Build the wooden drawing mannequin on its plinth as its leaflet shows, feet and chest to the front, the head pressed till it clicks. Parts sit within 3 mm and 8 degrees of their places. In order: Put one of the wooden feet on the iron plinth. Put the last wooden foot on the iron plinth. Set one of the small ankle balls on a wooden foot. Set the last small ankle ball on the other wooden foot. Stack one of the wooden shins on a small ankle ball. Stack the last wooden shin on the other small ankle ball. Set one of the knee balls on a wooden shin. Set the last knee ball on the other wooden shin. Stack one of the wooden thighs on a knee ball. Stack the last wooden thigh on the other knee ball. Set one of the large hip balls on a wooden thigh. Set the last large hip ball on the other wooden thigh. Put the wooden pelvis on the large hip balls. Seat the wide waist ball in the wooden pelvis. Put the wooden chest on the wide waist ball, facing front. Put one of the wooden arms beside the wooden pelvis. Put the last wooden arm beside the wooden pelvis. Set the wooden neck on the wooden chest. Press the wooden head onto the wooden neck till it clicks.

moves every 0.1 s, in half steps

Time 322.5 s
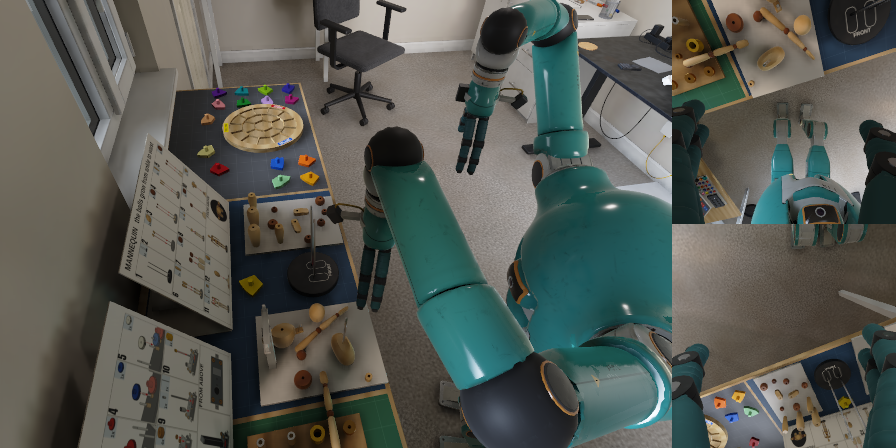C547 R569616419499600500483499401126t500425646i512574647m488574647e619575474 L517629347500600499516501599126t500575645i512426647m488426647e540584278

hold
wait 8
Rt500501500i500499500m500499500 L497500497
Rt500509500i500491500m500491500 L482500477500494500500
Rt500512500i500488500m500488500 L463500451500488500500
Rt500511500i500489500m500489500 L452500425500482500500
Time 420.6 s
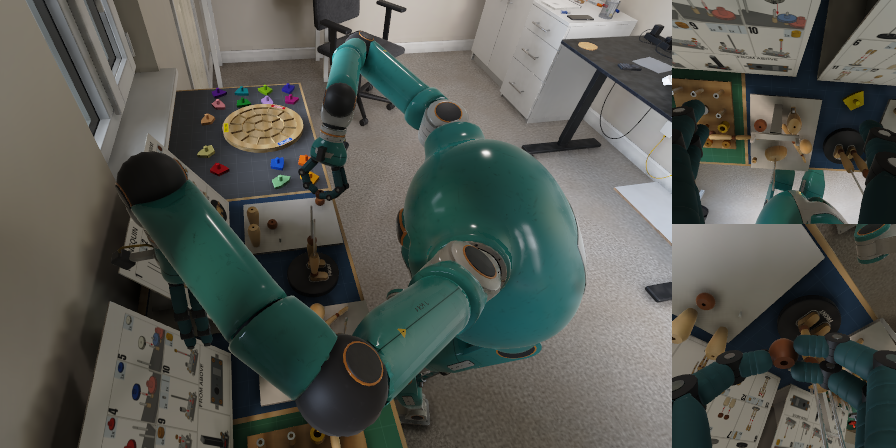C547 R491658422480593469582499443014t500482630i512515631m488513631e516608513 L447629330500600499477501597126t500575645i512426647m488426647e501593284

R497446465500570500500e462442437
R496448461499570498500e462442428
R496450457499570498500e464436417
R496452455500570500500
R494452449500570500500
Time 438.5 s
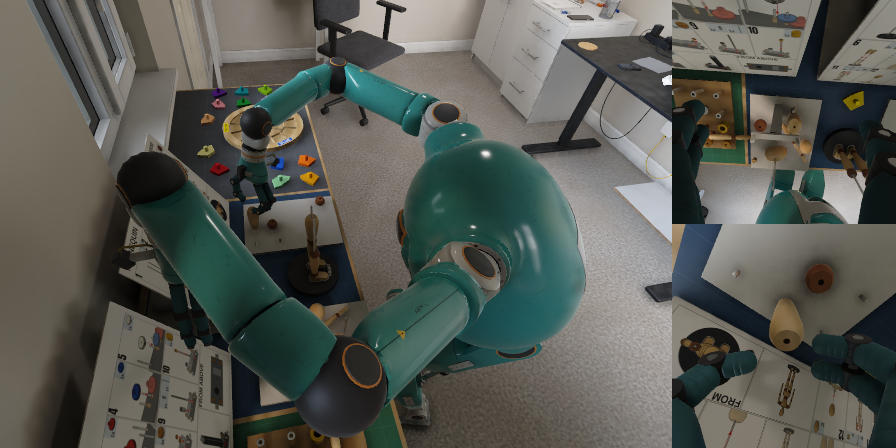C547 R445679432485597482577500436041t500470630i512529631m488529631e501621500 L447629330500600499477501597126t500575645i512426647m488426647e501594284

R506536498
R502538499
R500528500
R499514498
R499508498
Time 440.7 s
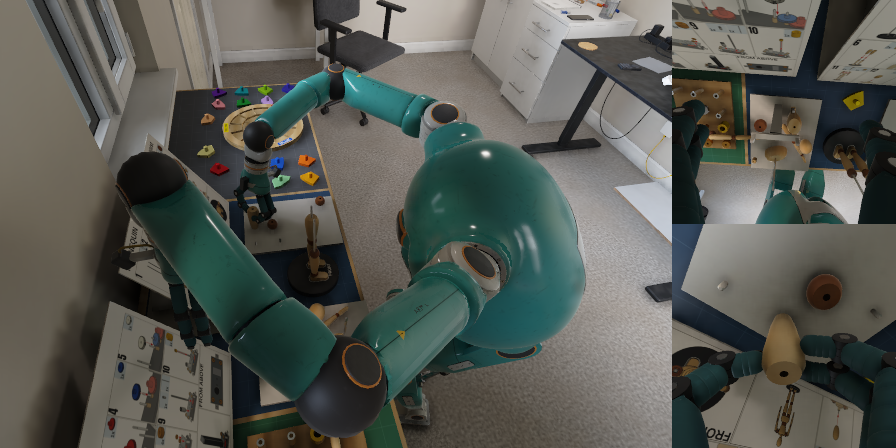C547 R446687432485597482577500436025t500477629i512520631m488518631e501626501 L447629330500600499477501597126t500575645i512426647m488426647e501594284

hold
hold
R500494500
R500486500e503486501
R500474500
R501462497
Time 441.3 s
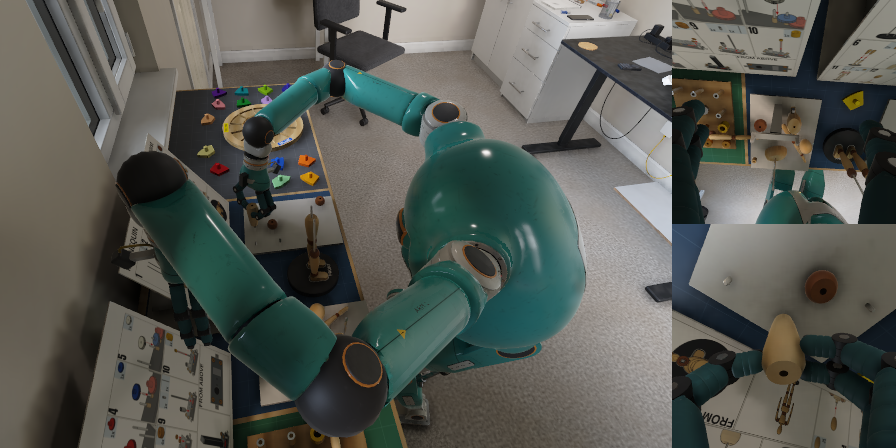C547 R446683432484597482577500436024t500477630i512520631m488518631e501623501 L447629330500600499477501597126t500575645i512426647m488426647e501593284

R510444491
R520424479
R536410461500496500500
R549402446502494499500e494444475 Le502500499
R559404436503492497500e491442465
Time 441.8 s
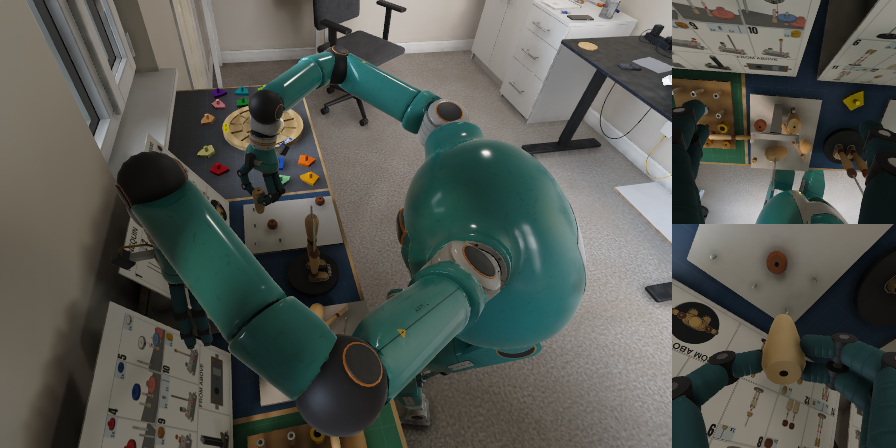C547 R455660422485597482579500439024t500477630i512520631m488518631e501613498 L447629330500600499477501597126t500575645i512426647m488426647e501593284

R562408433501490497500e491444461
R565412430501490497500
R568414425503490497500
R569420422503490497500
R570424424501492497500
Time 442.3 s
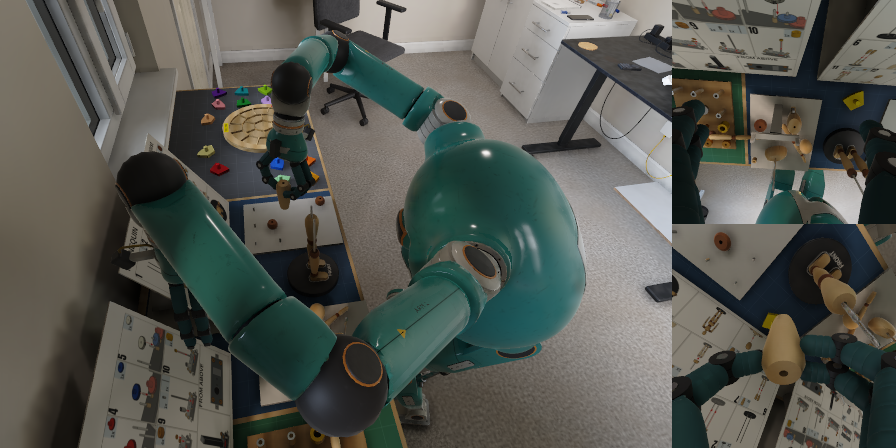C547 R474636401489598482584500446024t500477630i512520631m488518631e498598483 L447629330500600499477501597126t500575645i512426647m488426647e501593284

R567436429501494497500e501448439
R560448434499494498500
R549468446499496498500i500495498m500498500
R537484458
R518494479
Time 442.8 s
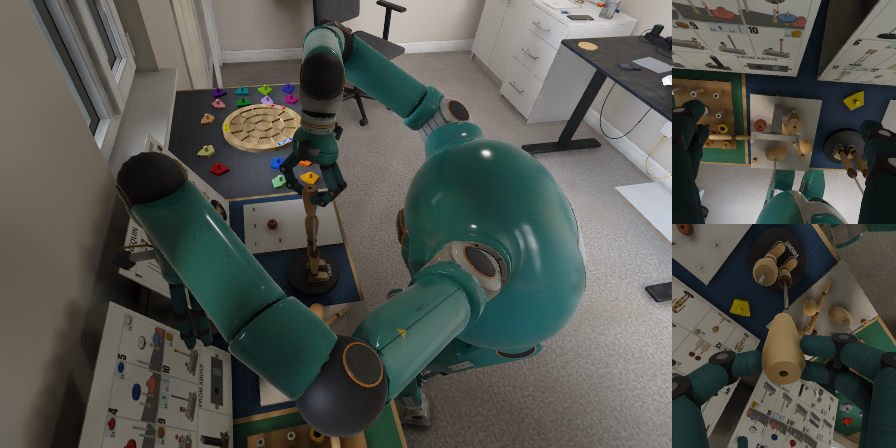C547 R488626386491598482586499449024t500477630i512520631m488518631e498588469 L447629330500600499477501597126t500575645i512426647m488426647e501593284

R506498494
Rt500502499i500496498
Rm500499499
R498502501
R501508504498498501500
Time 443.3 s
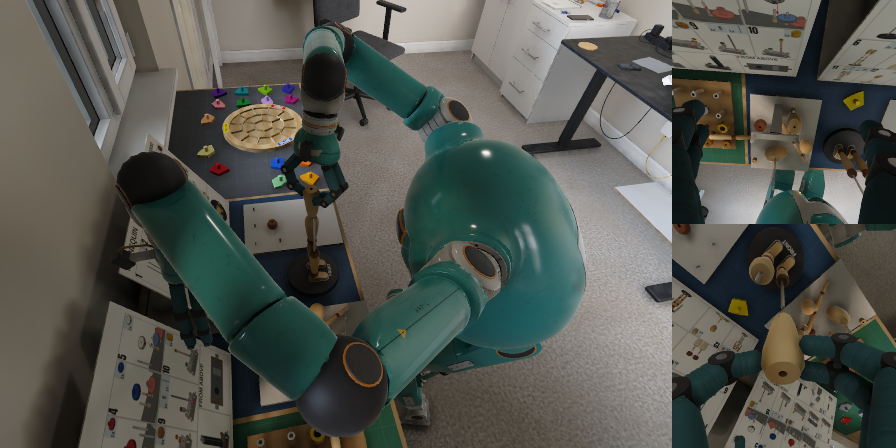C547 R488626386491598482586498450025t500477630i512519630m488518631e498588468 L447629330500600499477501597126t500575645i512426647m488426647e501593284

R505514509496498501500
R505516509
R503516503
R500516500
R500512500
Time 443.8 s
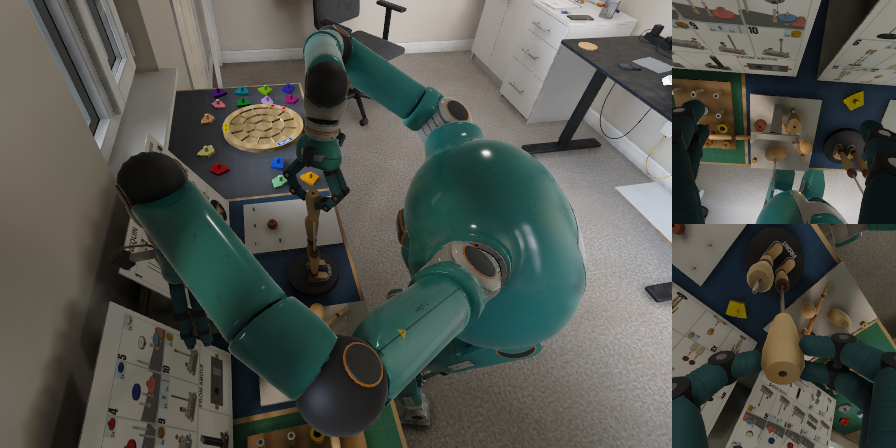C547 R489631387491598480587498450025t500477630i512519630m488518631e497590471 L447629330500600499477501597126t500575645i512426647m488426647e501593284

R501512502
R500512500
hold
R500502500
hold
hold
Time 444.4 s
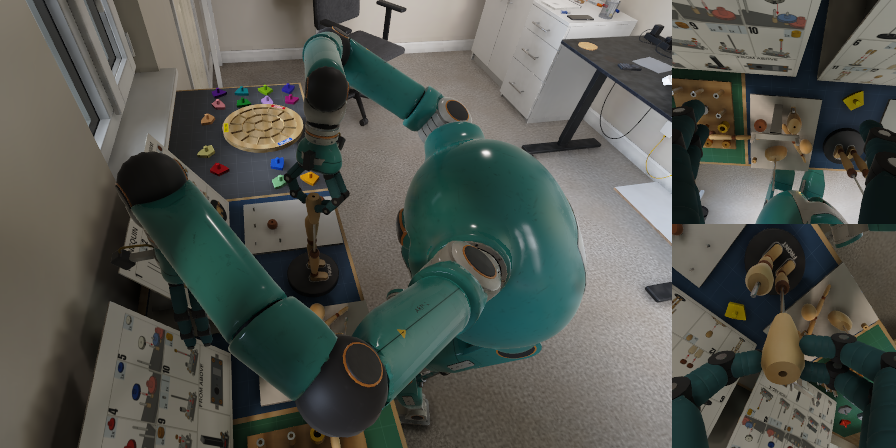C547 R489632387491598480587498450025t500477630i512519630m488518631e497591471 L447629330500600499477501597126t500575645i512426647m488426647e501593284

R500516500e501500502
R500536500
R500556500
R502572499
R502574499
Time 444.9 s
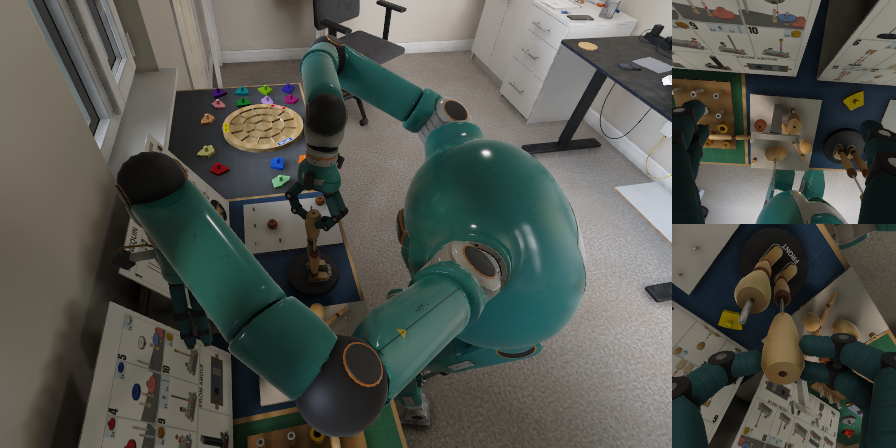C547 R489646387490598480587498450025t500477630i512519630m488518631e495596472 L447629330500600499477501597126t500575645i512426647m488426647e501593284

R503570501
R503552501498500501500e494522506
R500534500e497512503
R500518500
R500510500
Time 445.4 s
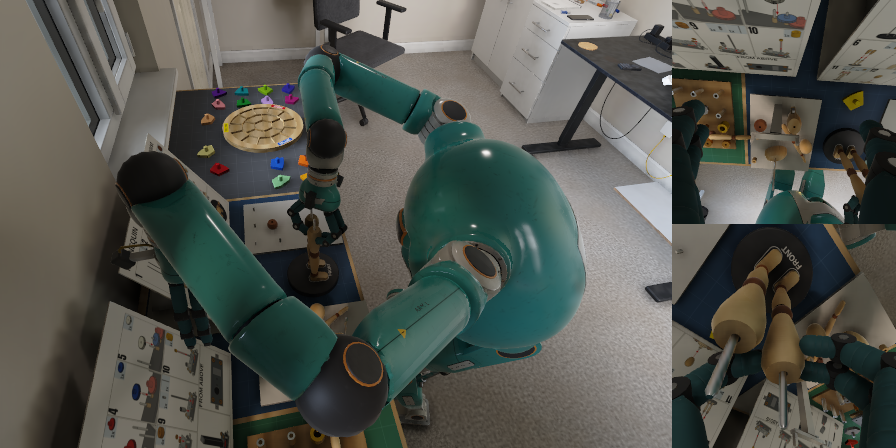C547 R489657387490597480587498450025t500477630i512519630m488518631e493602473 L447629330500600499477501597126t500575645i512426647m488426647e501593284

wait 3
Rt500501499i500498499
Rt500501500i500499500m500499500
Rt500499500i500502500m500502500
Rt500497500i500503500m500503500
Rt500496500i500504500m500505500
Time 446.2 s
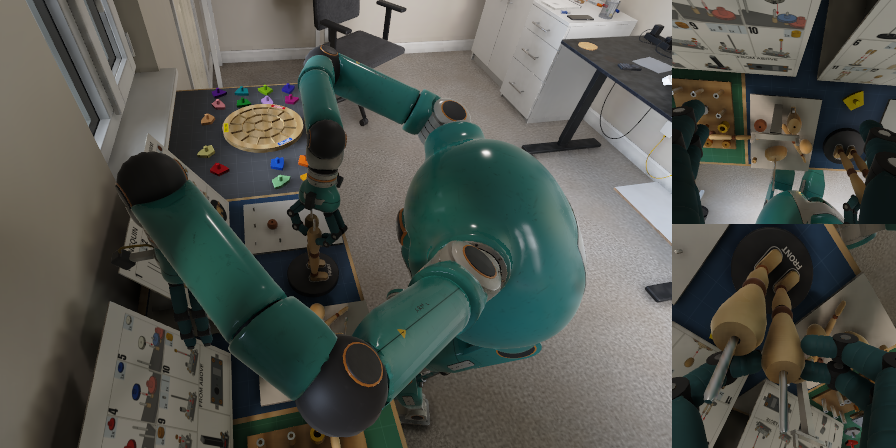C547 R489658387490597480587498450028t500475630i512521631m488519631e493603473 L447629330500600499477501597126t500575645i512426647m488426647e501593284

Rt500495500i500505500m500507500
Rt500498500
hold
Rt500501500
hold
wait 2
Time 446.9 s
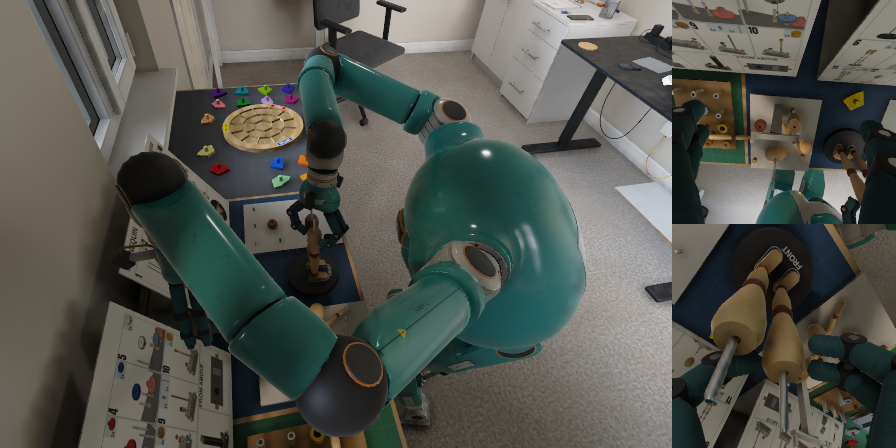C547 R489657387490597480587498450036t500472630i512526631m488526631e493603473 L447629330500600499477501597126t500575645i512426647m488426647e501593284

R500464506t500499500i500502500m500502500
R495428516500504500500
R478410541500514500500i500501500
R459414568502524499500e534462552
R442464593502530499500e533488569
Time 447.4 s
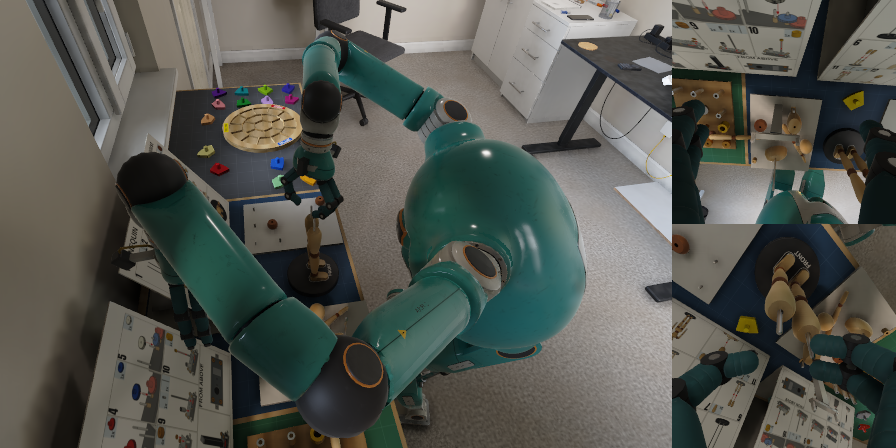C547 R484640396488597481581498441039t500472630i512527631m488528631e498595480 L447629330500600499477501597126t500575645i512426647m488426647e501593284

R433526602502534499500e528520579
R433574598502538499500
R440598585503540501500
R448612572503540501500
R454620564501538502500e507552535
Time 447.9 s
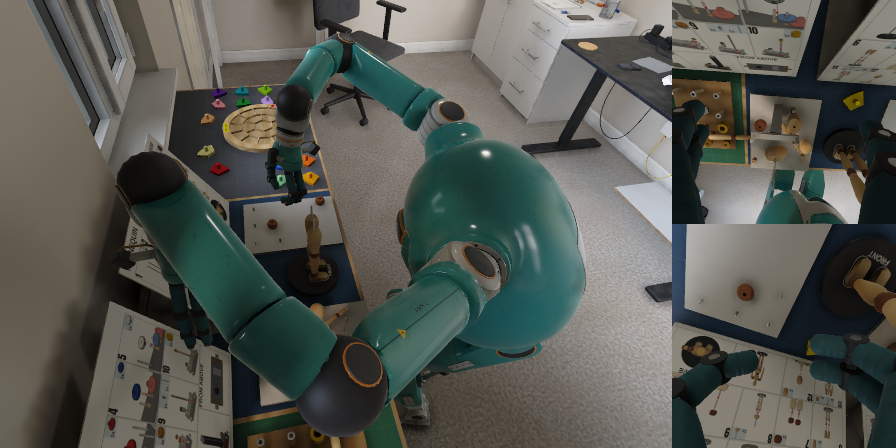C547 R467659422483598488555499416039t500472630i512527631m488528631e503606498 L447629330500600499477501597126t500575645i512426647m488426647e501593284

R459622556500534500500
R464616545500528500500
R475600532501518502500
R485578518501510502500
R494540506
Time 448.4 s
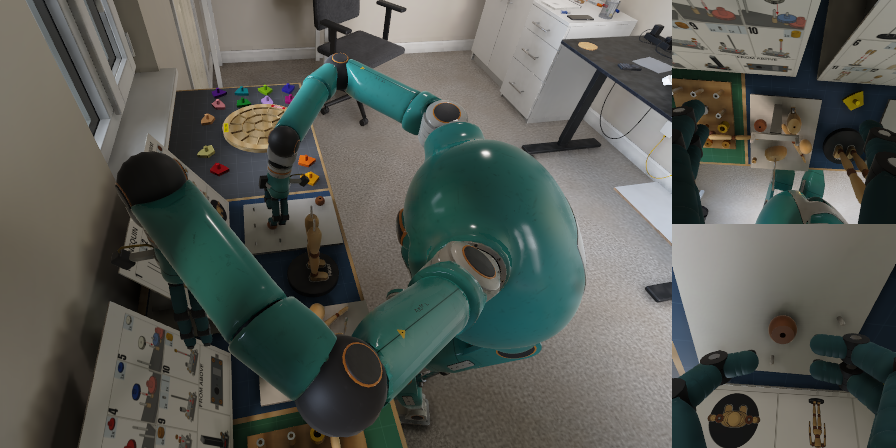C547 R458689433480598493535500406039t500472630i512527631m488528631e503620503 L447629330500600499477501597126t500575645i512426647m488426647e501594284

R499512503
hold
hold
R499510496
R498520494
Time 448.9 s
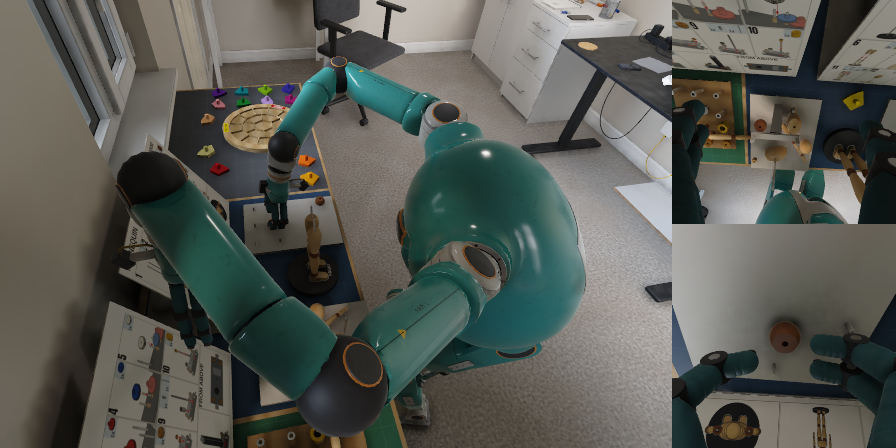C547 R458692433480598493535500406039t500472630i512527631m488528631e503622503 L447629330500600499477501597126t500575645i512426647m488426647e501593284

R496528495
R497530497e493510492
R499522498
R500510500
R500506500
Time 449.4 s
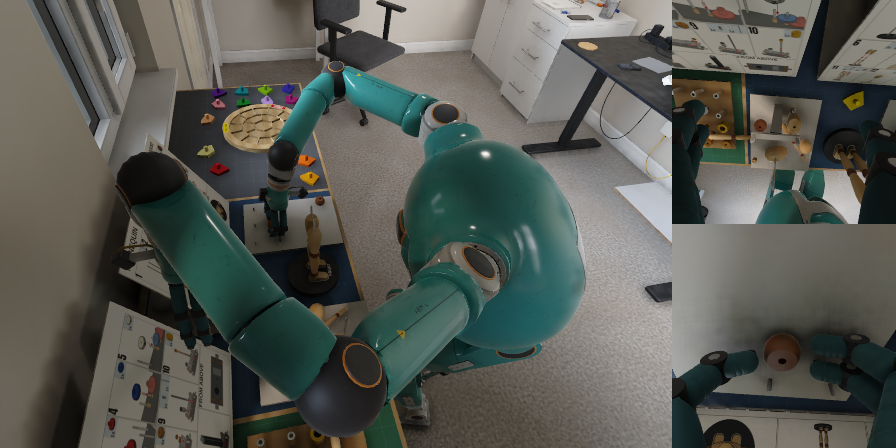C547 R457697432480598493535500406039t500472630i512527631m488528631e501624501 L447629330500600499477501597126t500575645i512426647m488426647e501594284

R500506500
R500504500
hold
hold
Rt500505500i500496500m500495500
Rt500506500i500495500
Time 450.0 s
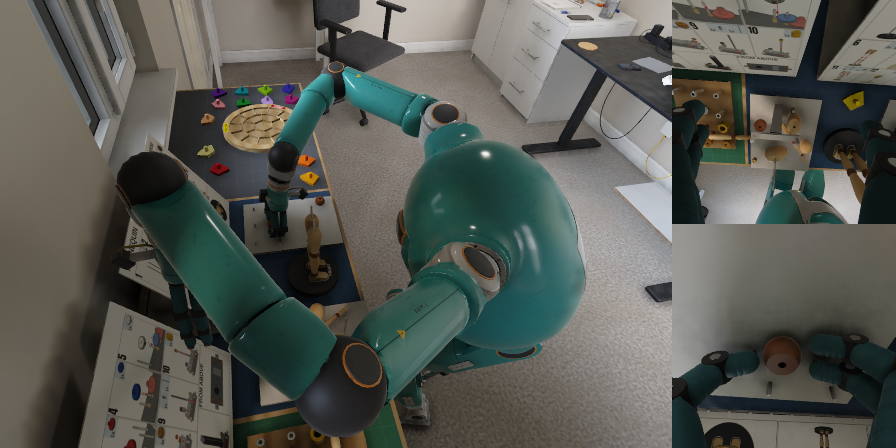C547 R457698432480598493535500406035t500474630i512526631m488526631e501625501 L447629330500600499477501597126t500575645i512426647m488426647e501594284

Ri500495500m500494500
Ri500495500m500494500
Ri500495500m500494500
Rt500502500i500495500m500494500
Rt500503500i500495500m500494500
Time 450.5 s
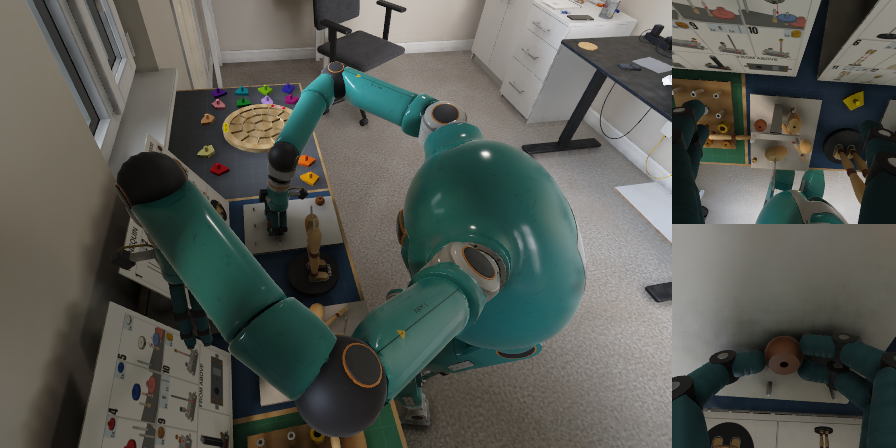C547 R457698432480598493535500406023t500478630i512519631m488517631e501625501 L447629330500600499477501597126t500575645i512426647m488426647e501594284

Rt500498500i500500499m500494500
Rt500500499i500499499m500499499
Rt500502498i500497498m500499498
Ri500498499
Rt500503499i500497500m500499499
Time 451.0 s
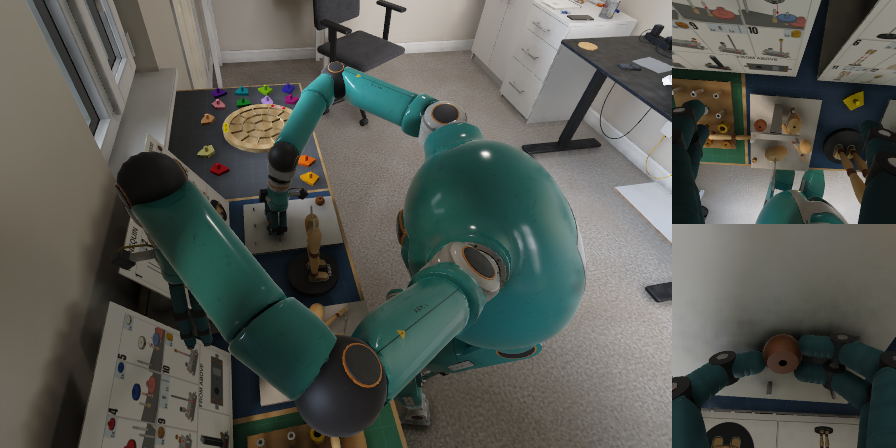C547 R457698432480598493535500406022t500478629i512519630m488515630e501625501 L447629330500600499477501597126t500575645i512426647m488426647e501594284

hold
hold
R500490500
R500472500m500499500
R508442491500504500500
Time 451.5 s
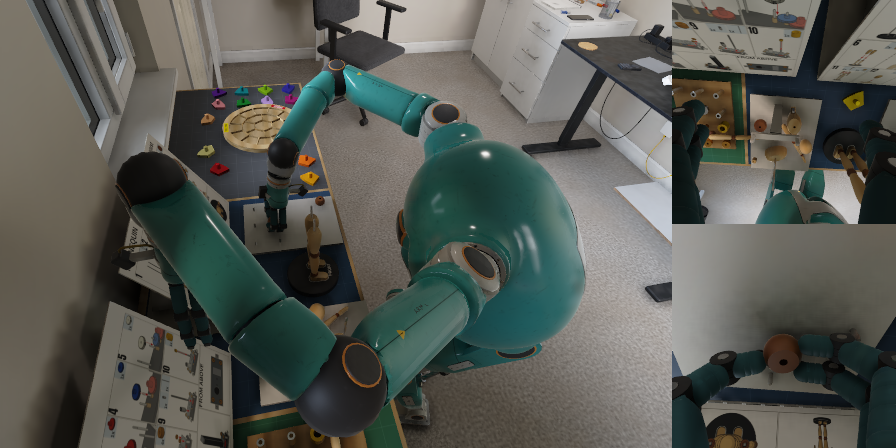C547 R458694432480598493534500406021t500478629i512519631m488515630e502623502 L447629330500600499477501597126t500575645i512426647m488426647e501594284

R517412480499514498500
R529390465499534498500i500497498e492438475
R539382453499552498500t500503499i500496498m500498499e488426458
R543382446499564496500t500504499e486422444
R547392444499570496500
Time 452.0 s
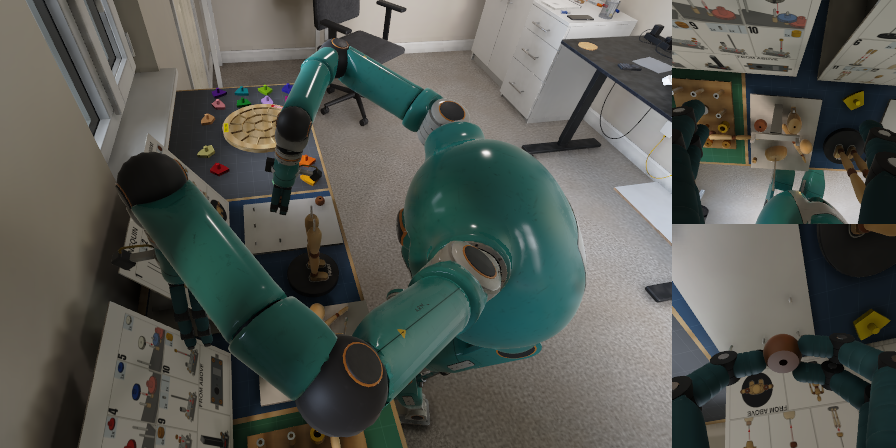C547 R468663420480598500491498400020t500479629i512518631m488514630e500606494 L447629330500600499477501597126t500575645i512426647m488426647e501593284

R548396442499570498500
R551400437497568499500i500495498
R554408434497562497500
R554418434497552499500e510432427
R547446444498534501500
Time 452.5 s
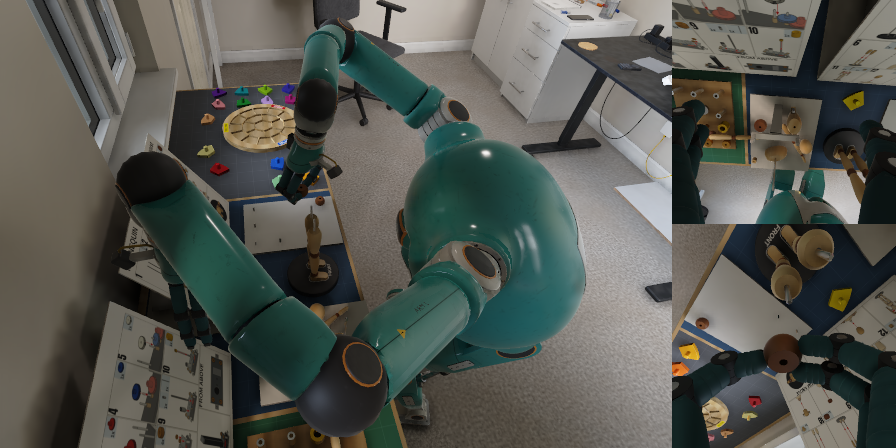C547 R483637403484598508440496420020t500479630i512518631m488514630e500587474 L447629330500600499477501597126t500575645i512426647m488426647e501593284

R538470456500518500500
R522488476499506498500
hold
hold
hold
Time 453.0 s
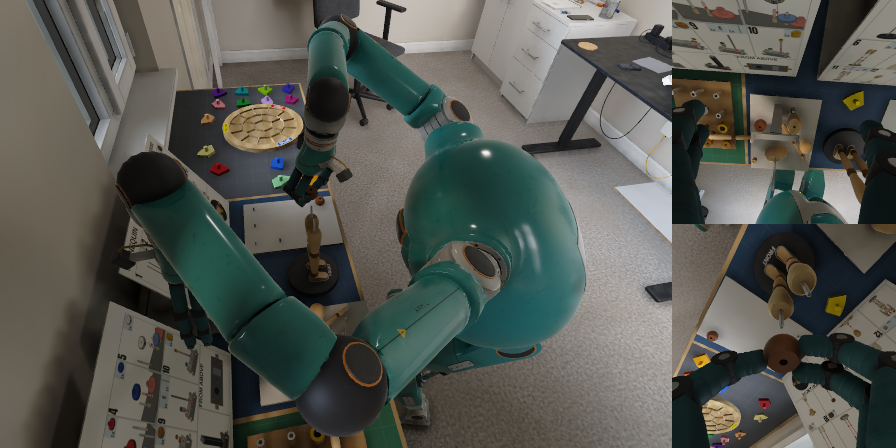C547 R487635398485599508436497423020t500479630i512518631m488514630e500583467 L447629330500600499477501597126t500575645i512426647m488426647e501593284

R499510498498500501500
R501520497
R502524499499500503500
R501524502
R501518502
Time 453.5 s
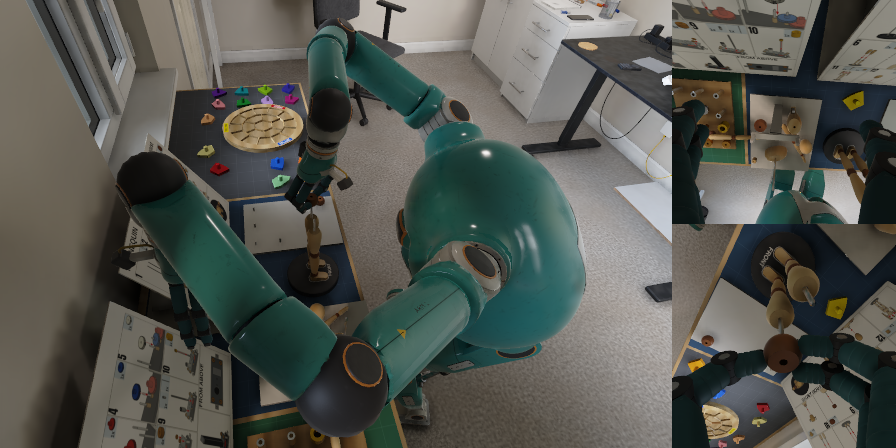C547 R487640398484598507436495424020t500479630i512518631m488514630e499585468 L447629330500600499477501597126t500575645i512426647m488426647e501593284

R500514500
R500512500
R500512500
hold
hold
